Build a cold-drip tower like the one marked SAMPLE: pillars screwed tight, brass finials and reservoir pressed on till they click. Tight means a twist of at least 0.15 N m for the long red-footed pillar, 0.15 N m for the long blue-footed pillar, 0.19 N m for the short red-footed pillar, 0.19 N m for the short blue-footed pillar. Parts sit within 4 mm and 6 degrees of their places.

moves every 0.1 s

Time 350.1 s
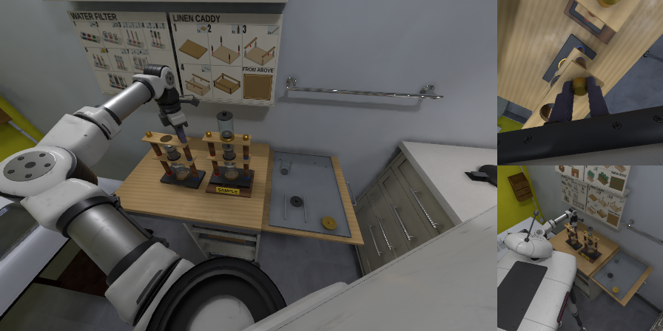C547 R435604382499600501561501421021e420554293 E479547

hold
R500503500
R500499500
R500498500
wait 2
R500499500
R500500500500500500515
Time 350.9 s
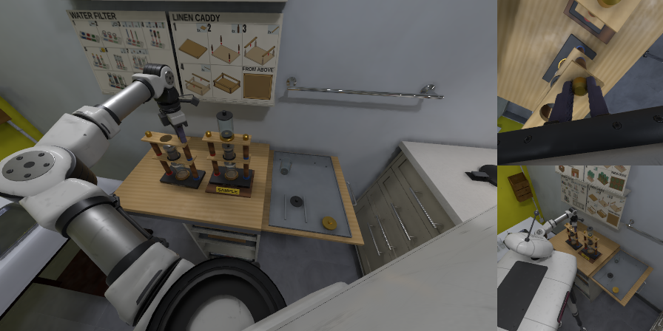C547 R435603382499600500561501421021e420554293 E479547

hold
hold
hold
R500498500
R500488500
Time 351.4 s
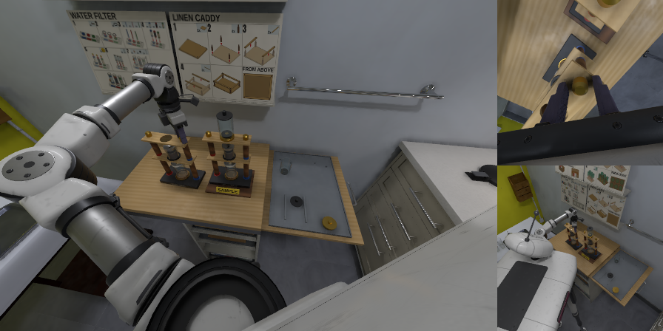C547 R435602382499600500561501421036e420554293 E479547

R502479499
R509478494499500500500
R518483488499501500507
R531489479500504500500
R544493471500507500529
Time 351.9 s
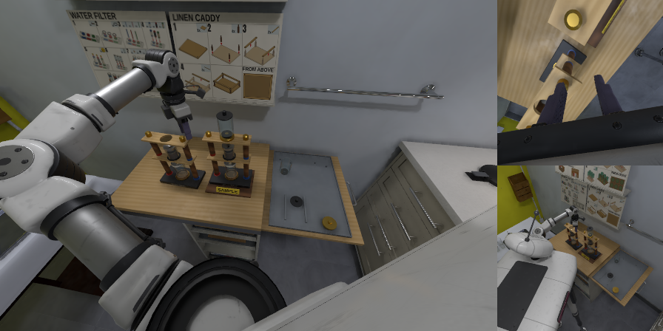C547 R445593375499600500558501419048e420548290 E479547

R551498466500510500500
R556502466499513499520
R557507467499516499500
R558512468500517499500
R558517471500518499500
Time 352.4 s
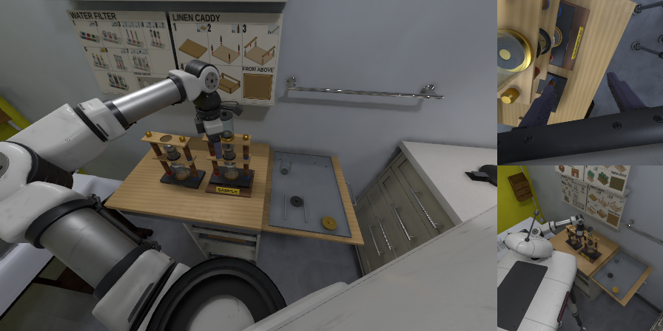C547 R475597357499600501534501406076e419546286 E479547

R558521474499519499500
R557525477499520500500
R557528480500521500500
R556531482500522499500
R556532483499522499500
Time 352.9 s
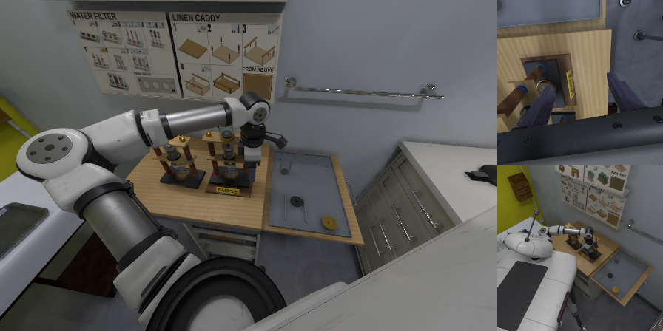C547 R506612345499600500495500400076e426551300 E479547

R556532484499521499500
R556531485500521499500
R556529485500522499500
R557528485500521499500
R557528485500520500500
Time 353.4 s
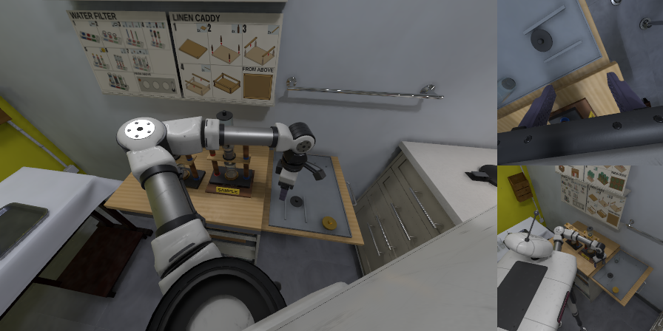C547 R537628337500600500457500410076e446558321 E479547

R558529485500519500500
R557529485500518499500
R557529486500517499500
R556531487501516499500
R555533488501514499500
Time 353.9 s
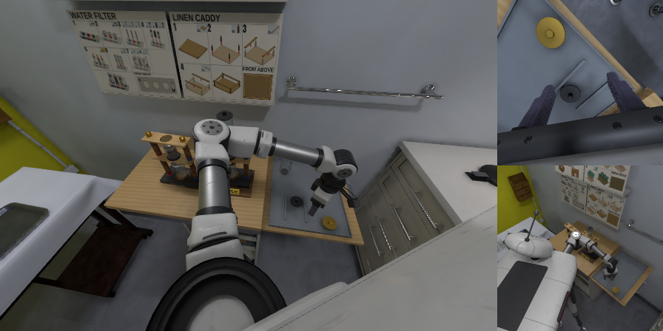C547 R565643330499600500432500427076e477568335 E479547

R550533489500511499500
R542533491500508499500
R529528494
R517521497
R507512500
